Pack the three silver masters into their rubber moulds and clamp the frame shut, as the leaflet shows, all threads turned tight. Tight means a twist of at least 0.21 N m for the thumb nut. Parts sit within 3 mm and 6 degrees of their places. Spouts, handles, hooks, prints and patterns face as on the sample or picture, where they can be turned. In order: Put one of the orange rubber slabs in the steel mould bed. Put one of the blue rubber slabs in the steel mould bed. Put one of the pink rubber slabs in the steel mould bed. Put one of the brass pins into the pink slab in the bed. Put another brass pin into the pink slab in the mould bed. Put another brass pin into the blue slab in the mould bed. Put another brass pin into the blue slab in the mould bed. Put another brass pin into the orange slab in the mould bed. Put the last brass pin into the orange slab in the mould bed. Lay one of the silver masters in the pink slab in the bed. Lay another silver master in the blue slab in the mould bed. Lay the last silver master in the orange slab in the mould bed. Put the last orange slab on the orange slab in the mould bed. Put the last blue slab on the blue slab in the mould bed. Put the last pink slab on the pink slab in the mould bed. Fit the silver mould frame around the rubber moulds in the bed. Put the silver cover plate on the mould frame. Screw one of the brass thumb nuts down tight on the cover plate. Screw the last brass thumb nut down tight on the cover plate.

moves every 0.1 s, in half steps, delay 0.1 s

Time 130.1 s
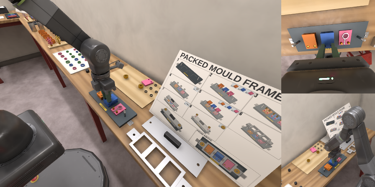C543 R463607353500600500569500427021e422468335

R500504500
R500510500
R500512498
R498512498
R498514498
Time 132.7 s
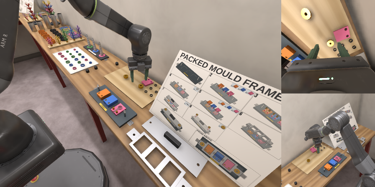C543 R502605389499600499596501527063e440485351

R540504536502466498500
R527506525502476500500
R518506518500484500500
R511508511500490498500
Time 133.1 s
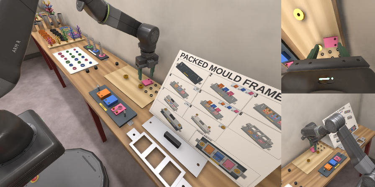C543 R510606396499600500587501549063e446493356

R505508506500494498500
R500506502
R500504500
hold
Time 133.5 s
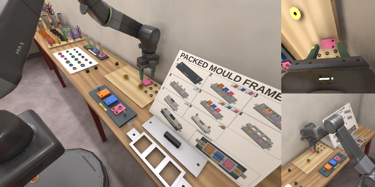C543 R512608397500600500585500552063e447495358

hold
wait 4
R498514500
R498530500
R498536500
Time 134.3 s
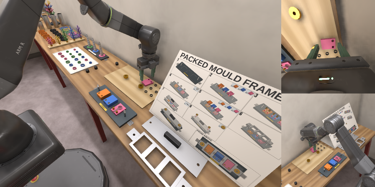C543 R512609397500600500585500552063e447496358

R498530500
R498516500
hold
hold
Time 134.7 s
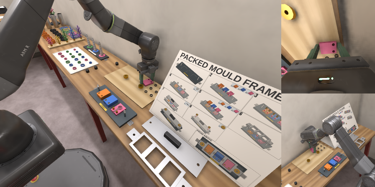C543 R512616398500600500585500552063e449499360

R498498498502500500491
hold
R500498498500500500500
hold
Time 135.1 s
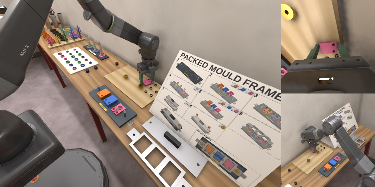C543 R512616397500600500585500552063e449499360

hold
R498500500500500500497
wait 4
R498486498
R496470496500504500500
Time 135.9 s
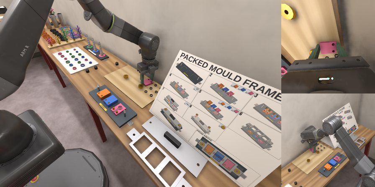C543 R512616397500600500585500552055e449499360

R488456483500524500500
R478452466500550500500
R471462453500570500500
R466476446500582500500
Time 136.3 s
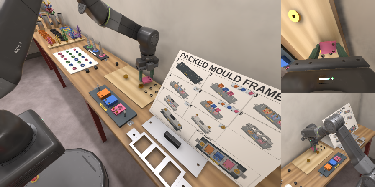C543 R509608394500600500594500535055e446493356

R465486442500588500500
R465490442500588500500
R463494442500588500500
R463496442500590500500
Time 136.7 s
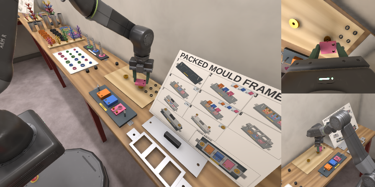C543 R502604382500600500596500472055e441484348

R463496442500590502500
R463498444500588502500
R463498444500588500500
R463498442498588500500
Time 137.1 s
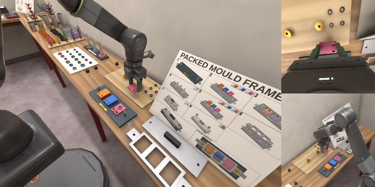C543 R494604369500600501557501418055e437478341

R463498442500588500500
R465500444500588500500
R466500446500584502500
R468502449500576500500
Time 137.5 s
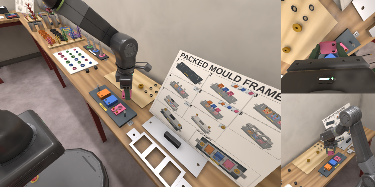C543 R487604357500600500494500400055e433473335

R471504455498568500500
R476504463498558500500
R481504472500544500500
R486504479500534500500
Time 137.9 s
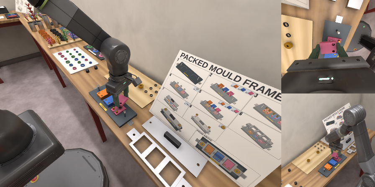C543 R481605347500600500445500417055e430470331

R488504483500524500500
R493506489500516500500
R493510493500510500500
R495514494500506500500
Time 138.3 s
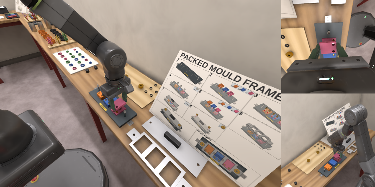C543 R479606343500600500429500429055e430470330

R498510498
R498504500
hold
R498500498
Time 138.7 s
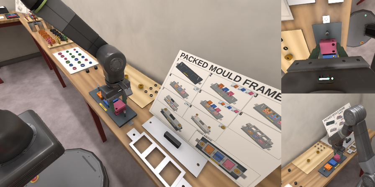C543 R478608343500600500427500431055e432471330

hold
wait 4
R500502500500502500500
R500506500
R500508498
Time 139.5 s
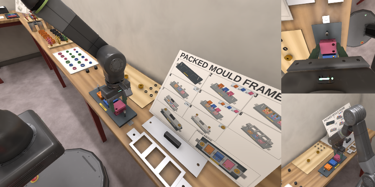C543 R478609343500600500427500432055e432471331

R498508498
R498506500
R498506500
hold
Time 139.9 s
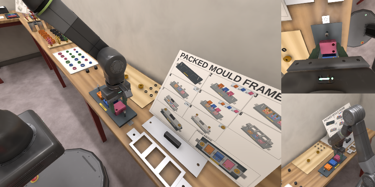C543 R478611343500600500427500432055e433472331

hold
hold
R500500500
R500500500502500500506
hold
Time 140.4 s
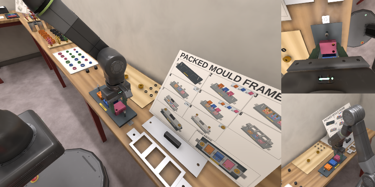C543 R478611343500600500427499432055e434472332

hold
R500500500500500498500
R498496498
R498484498
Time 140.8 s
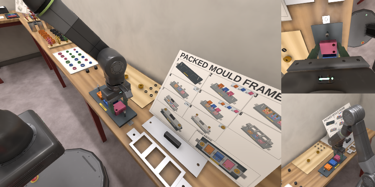C543 R478611343500600500427500432061e434472332

R496474498
R490478499
R482490500
R486498500
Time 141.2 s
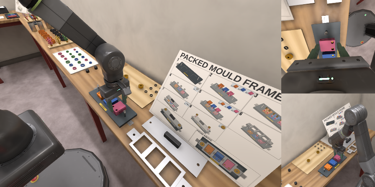C543 R477607342500600500427500432061e430470330

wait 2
R498498500500500500460
R498498500500500500460
R498498498500500500460
hold
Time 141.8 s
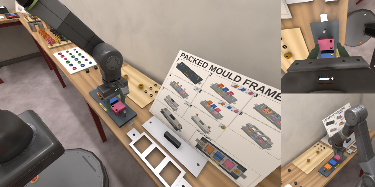C543 R476607343500600500427500432061e429469329

R498500500500500500465
R500500500
R500500500
R498506498
